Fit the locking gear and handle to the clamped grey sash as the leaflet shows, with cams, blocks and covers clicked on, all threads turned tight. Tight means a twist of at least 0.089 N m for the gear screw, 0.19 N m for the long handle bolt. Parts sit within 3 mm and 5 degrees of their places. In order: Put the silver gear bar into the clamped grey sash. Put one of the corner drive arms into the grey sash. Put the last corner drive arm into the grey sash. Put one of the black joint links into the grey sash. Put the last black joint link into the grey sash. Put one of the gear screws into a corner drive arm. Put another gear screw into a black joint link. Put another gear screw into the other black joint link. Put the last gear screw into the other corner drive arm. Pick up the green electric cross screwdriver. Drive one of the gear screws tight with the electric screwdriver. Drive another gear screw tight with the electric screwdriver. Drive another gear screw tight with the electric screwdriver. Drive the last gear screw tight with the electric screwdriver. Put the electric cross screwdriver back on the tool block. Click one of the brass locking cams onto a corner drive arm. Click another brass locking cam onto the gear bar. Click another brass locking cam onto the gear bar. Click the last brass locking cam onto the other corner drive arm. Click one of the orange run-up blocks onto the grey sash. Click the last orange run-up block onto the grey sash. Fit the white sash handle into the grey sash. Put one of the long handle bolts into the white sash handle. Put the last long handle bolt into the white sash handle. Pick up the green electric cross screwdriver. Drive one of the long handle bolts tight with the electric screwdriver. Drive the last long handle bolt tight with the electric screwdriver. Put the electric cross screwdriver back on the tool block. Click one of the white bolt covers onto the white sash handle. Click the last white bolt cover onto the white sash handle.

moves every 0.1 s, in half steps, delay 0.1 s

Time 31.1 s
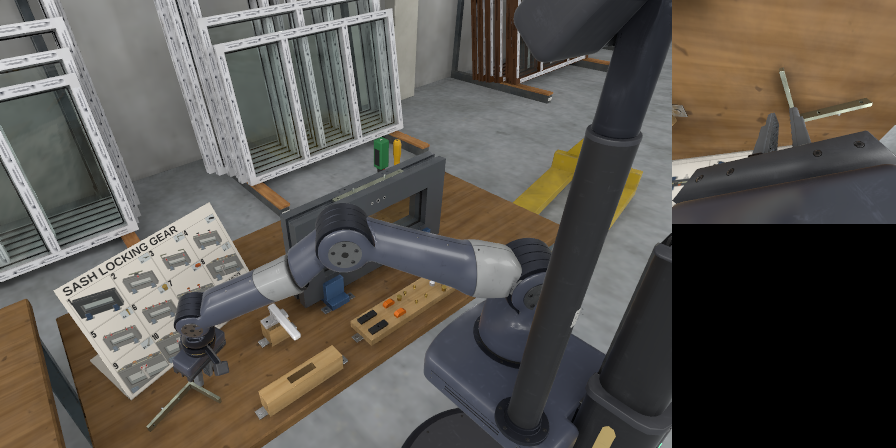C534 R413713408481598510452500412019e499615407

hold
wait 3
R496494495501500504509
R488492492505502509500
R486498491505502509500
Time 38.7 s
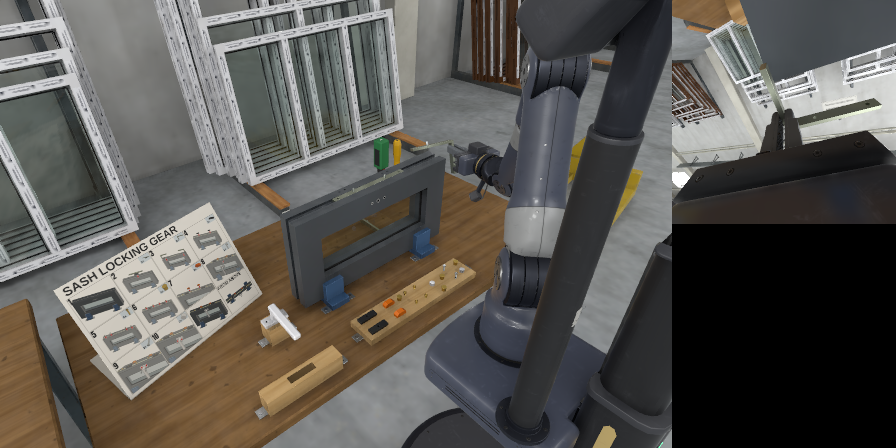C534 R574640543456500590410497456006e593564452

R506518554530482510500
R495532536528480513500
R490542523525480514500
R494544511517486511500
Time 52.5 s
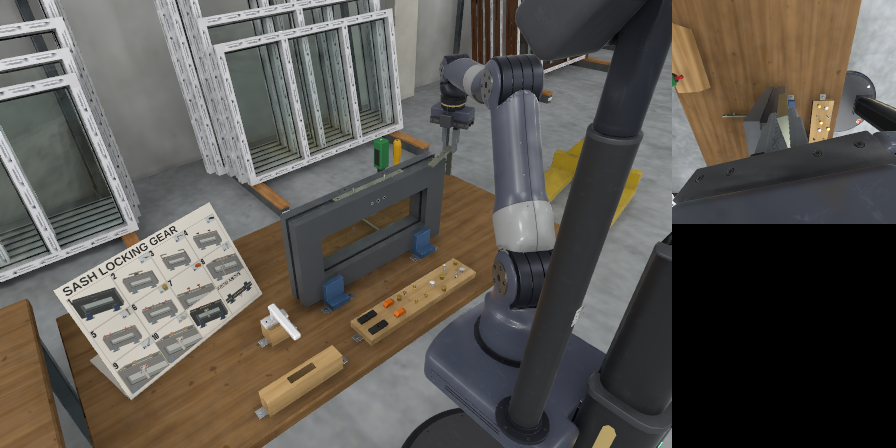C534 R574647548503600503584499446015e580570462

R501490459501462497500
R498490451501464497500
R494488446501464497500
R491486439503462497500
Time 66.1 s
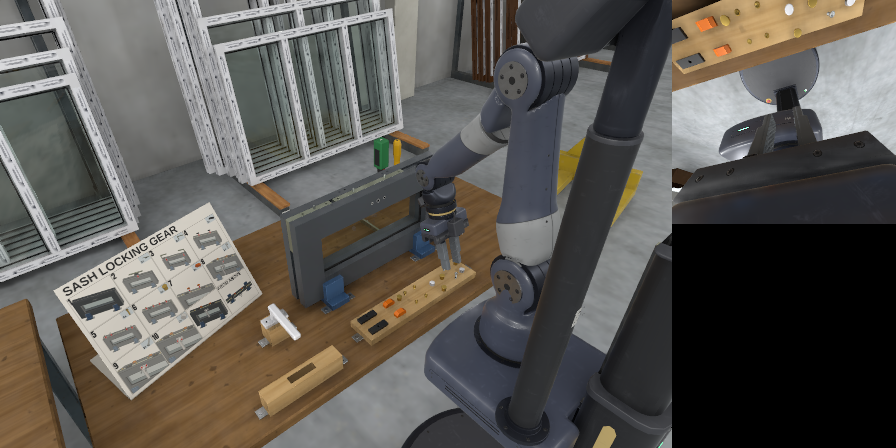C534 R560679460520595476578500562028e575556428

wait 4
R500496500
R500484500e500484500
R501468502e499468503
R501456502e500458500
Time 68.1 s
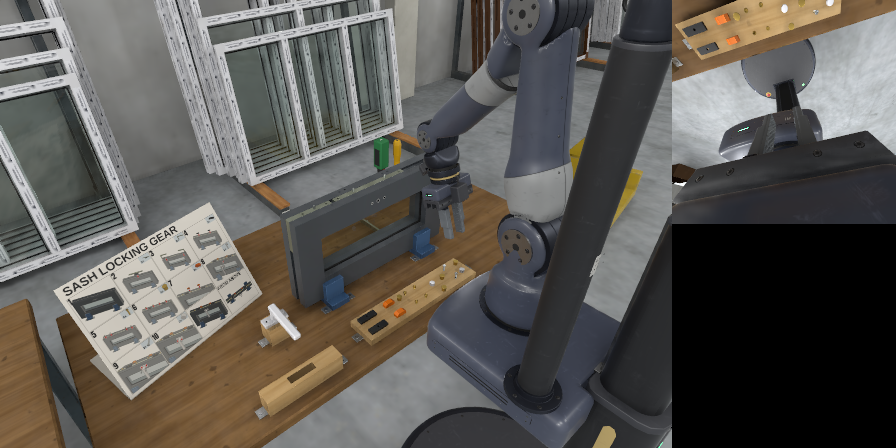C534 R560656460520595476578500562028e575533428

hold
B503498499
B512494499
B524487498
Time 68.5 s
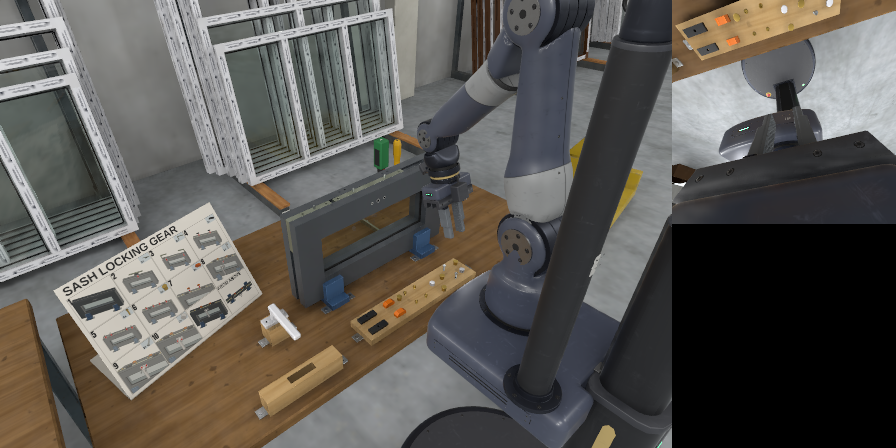C534 R560656461519595476579500562028e575533431

B536481497
R500502506 B545477496
B550474496
B552472496
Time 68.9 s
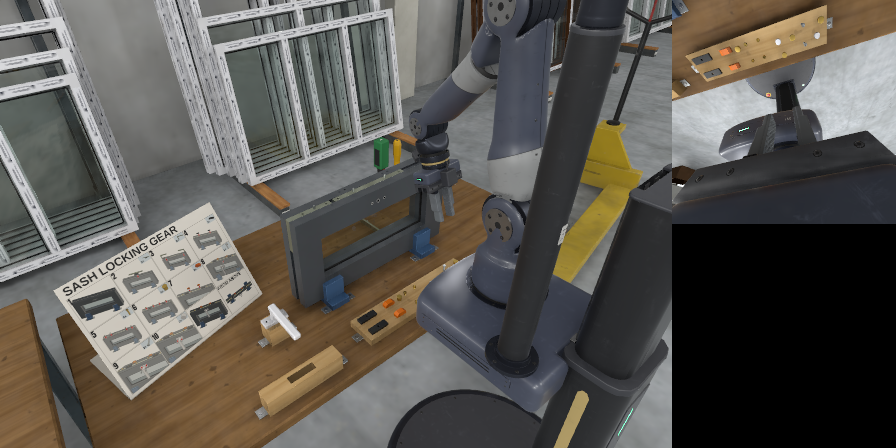C534 R556656483519595476579500561028e571533452

B552472496
B550474496
B545476496
B536481496
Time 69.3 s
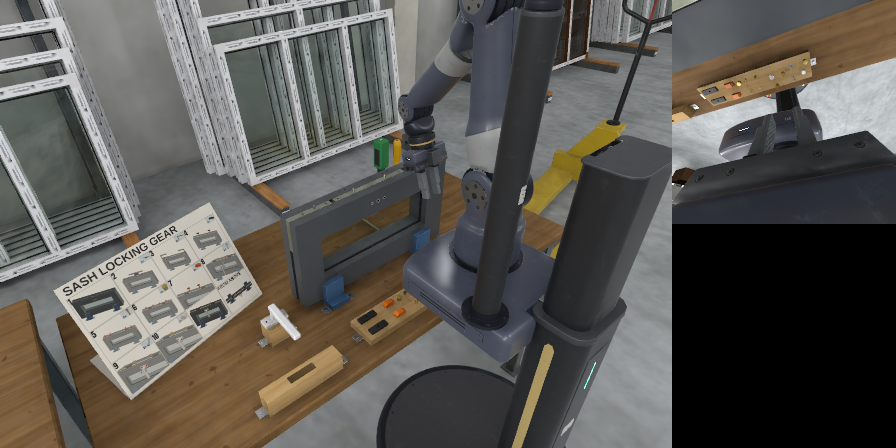C534 R553656509519595475580500560028e568533476

B526486497
B515492499
hold
hold
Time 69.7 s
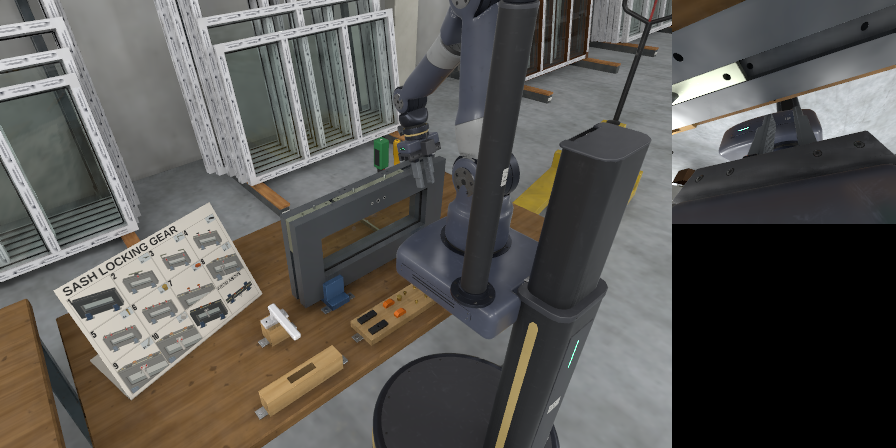C534 R552656517519595475580500560028e567533485

hold
hold
hold
hold
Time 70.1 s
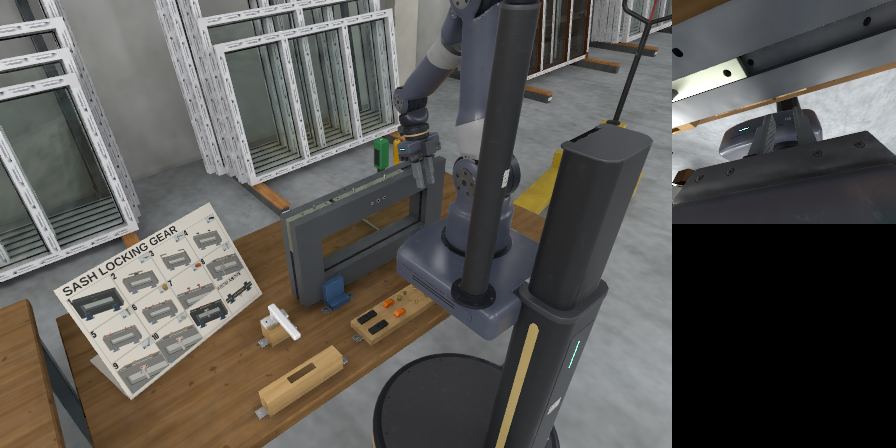C534 R552656517519595475580500560028e567533485

hold
R500472506
R499444515
R493436526
R482442537
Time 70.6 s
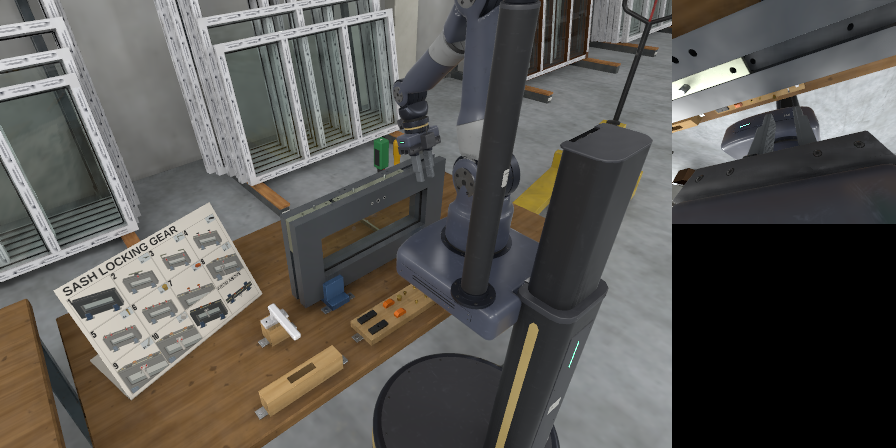C534 R552648519519595475580500560028e570532480

R469456548
R458472559
R449494569
R441512576
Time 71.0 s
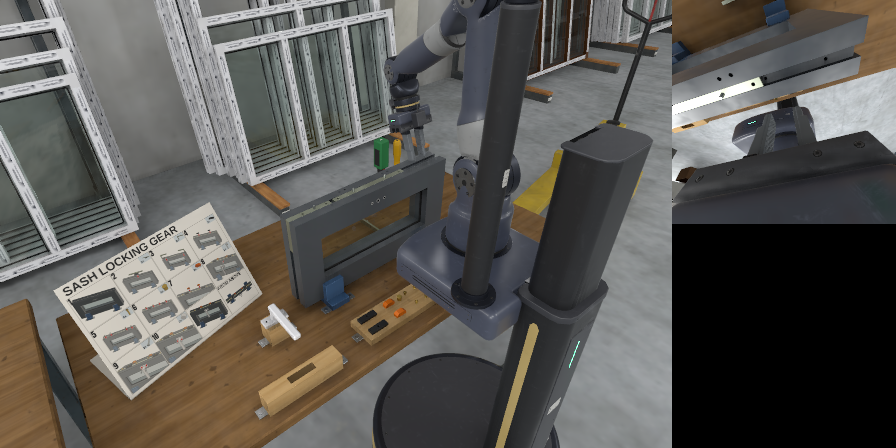C534 R544640531519595475580500560028e565534487

R439530575
R443544569
R447558563
R450568558
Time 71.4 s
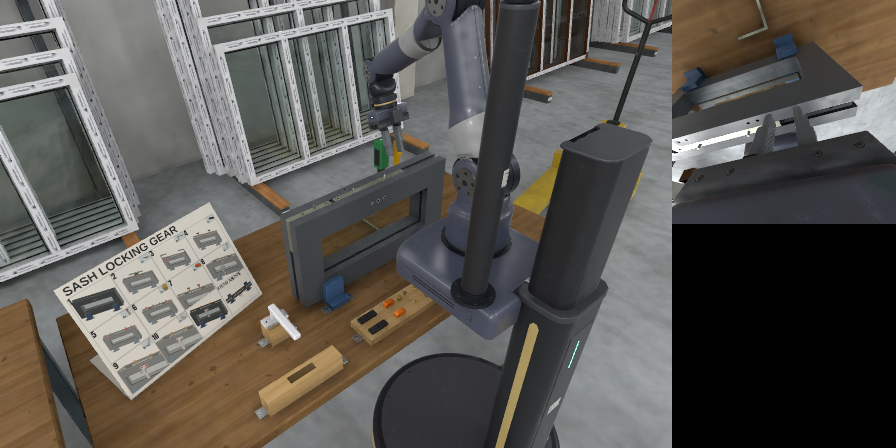C534 R531647547519595475580500560028e554542505

R456574551
R460582547
R466588541
R471592535
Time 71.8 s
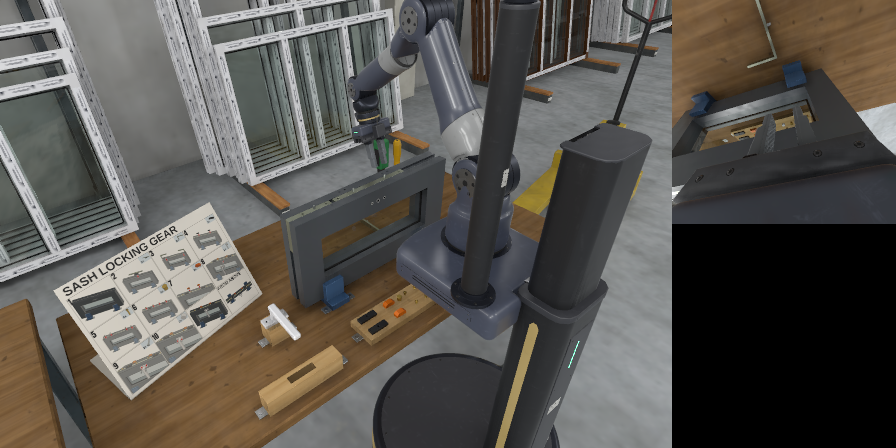C534 R521665558519595475580500560028e543555520

R475594529
R479596523
R485598517
R490600513
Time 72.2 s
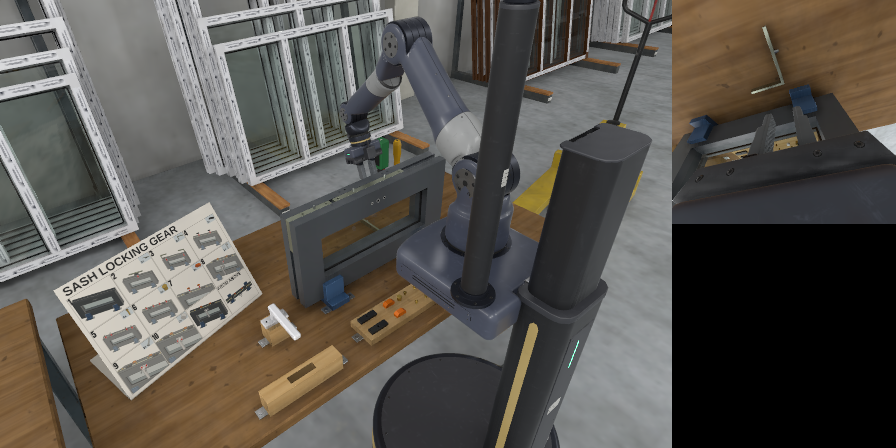C534 R516686564519595475580500560028e536570531

R495598508
R499596503
R503576497
R505554496
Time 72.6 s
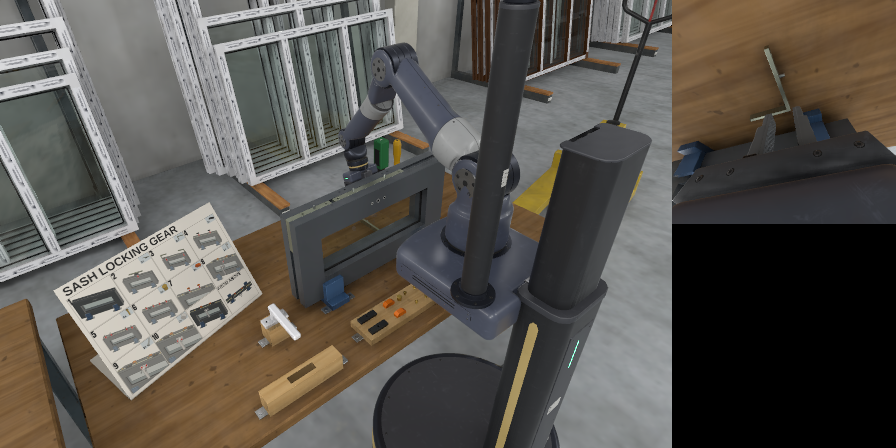C534 R515708565519595475580500560028e531585538

R503526497
hold
hold
hold
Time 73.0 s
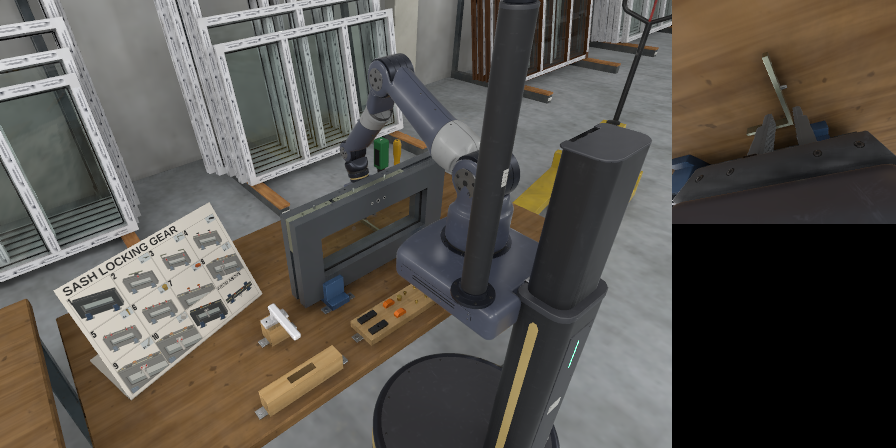C534 R515713565519595475580500560028e531587539

hold
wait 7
R505514496500498500491
R507530495
R507534495
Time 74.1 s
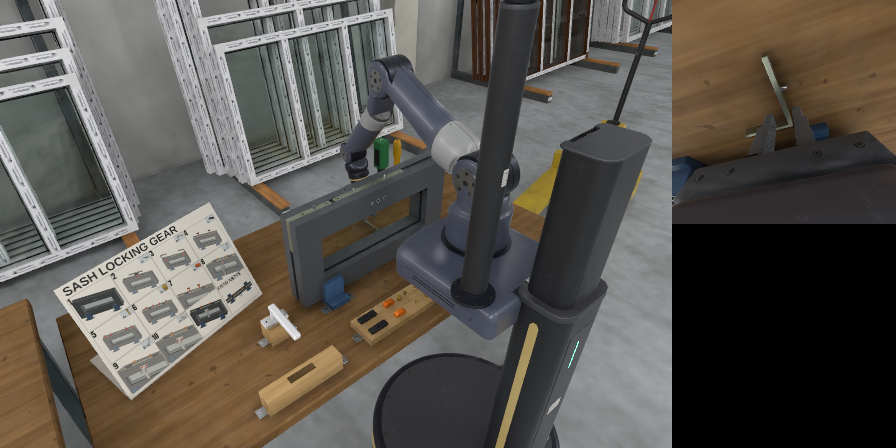C534 R516717565519595475580500560019e530590540

R505526496
R505518496
R504514494
R503508497
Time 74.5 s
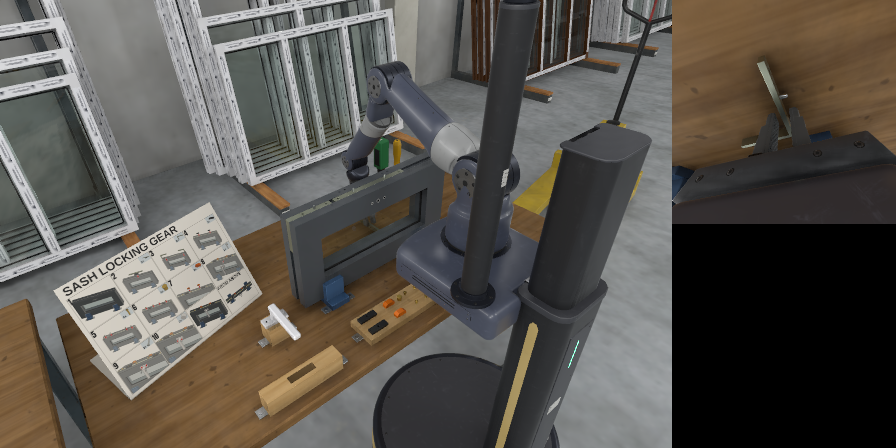C534 R516722564519595475580500560019e530593541

R501504497
R501504497
hold
R502500499
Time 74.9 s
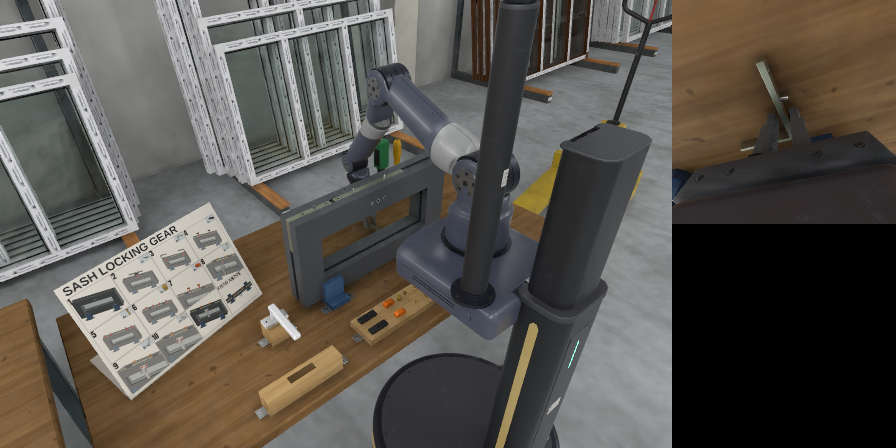C534 R516723563519595475580500560019e529594541

R502500499501500502481
hold
hold
R502498499
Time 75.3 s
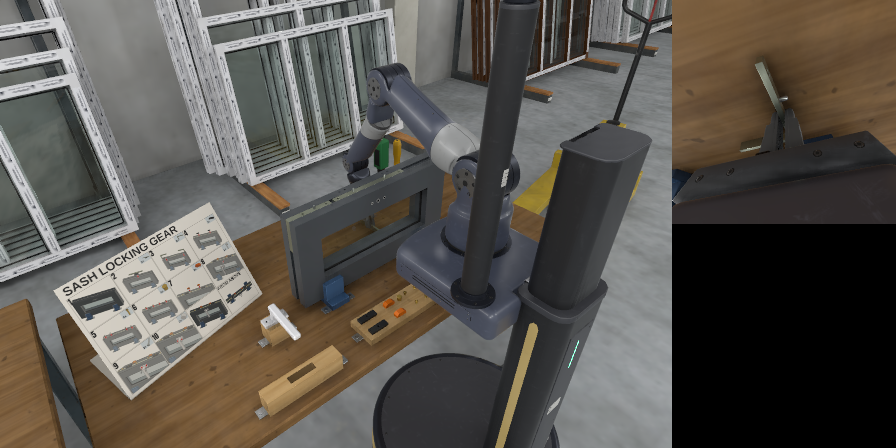C534 R517723563518595475580500560007e530594541

hold
hold
R502476499
R504454500
R518448512
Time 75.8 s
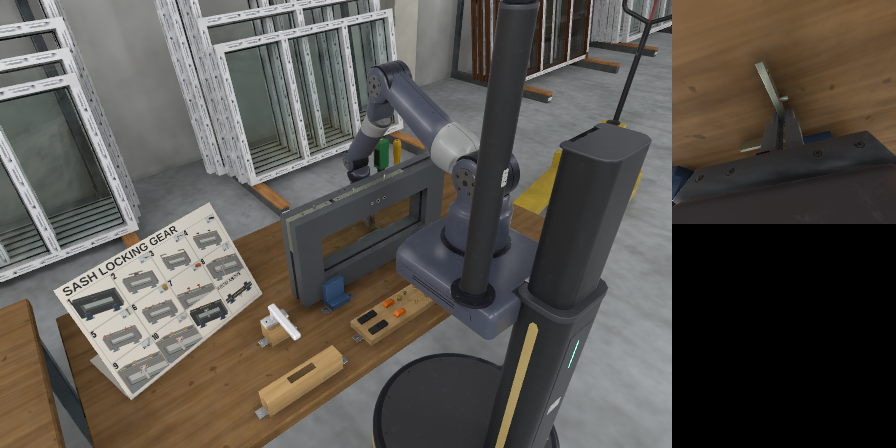C534 R517718564518595476580500560007e531590540

R534450528
R554450541
R568448549
R576452548
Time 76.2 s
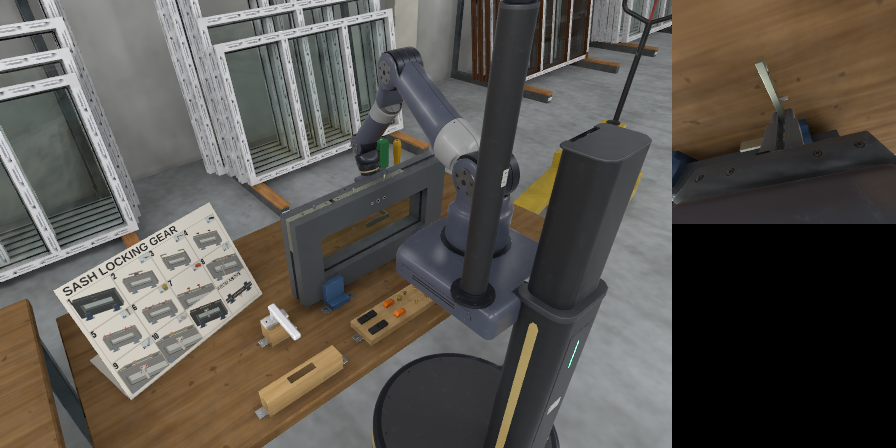C534 R528707572518595476580500560007e540582541

R580458546
R586466546
R591476542
R595490536
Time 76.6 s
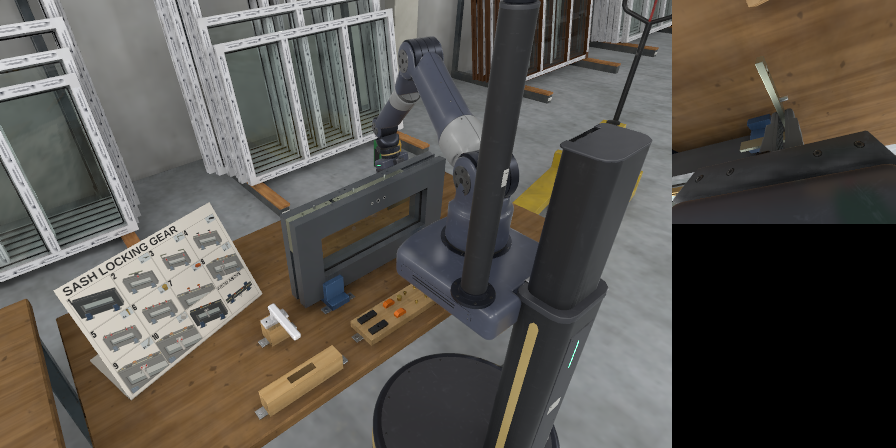C534 R546700583518595475580500560007e553579544

R596504532
R594522528
R592534527
R586548523
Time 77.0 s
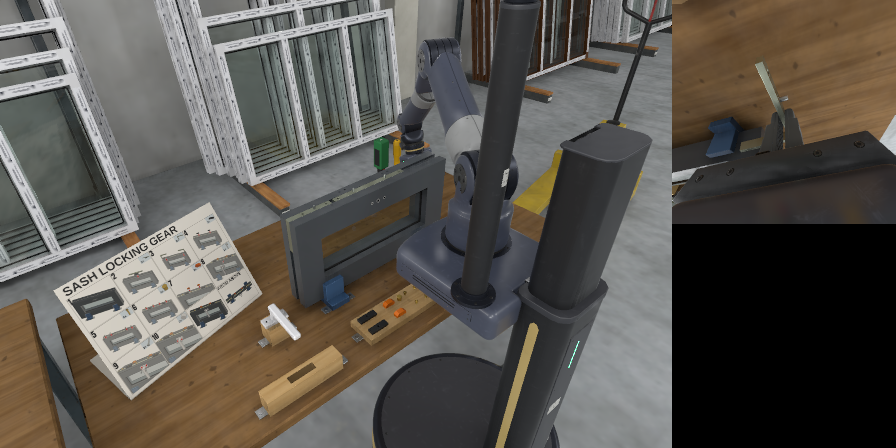C534 R567704589518595475580500560007e565583549

R580558523
R565560520
R550556517
R528546511
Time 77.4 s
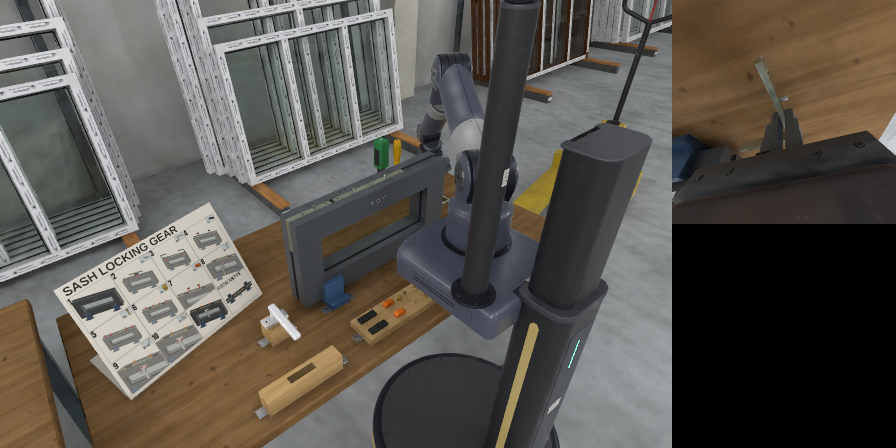C534 R582717594518595475580500560007e573595555

R507532502
R499516498
R499502498500502500500
hold
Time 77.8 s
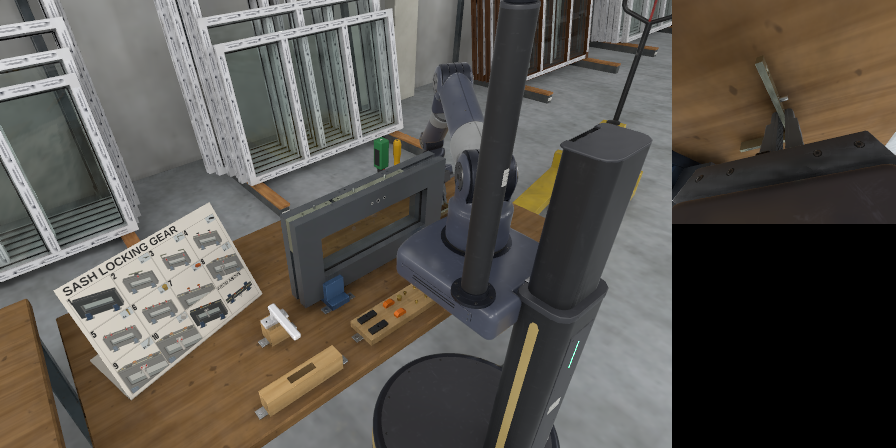C534 R583722594519595475580500560007e574599556

R501498497500500500500
hold
R499502498
R499504498
hold
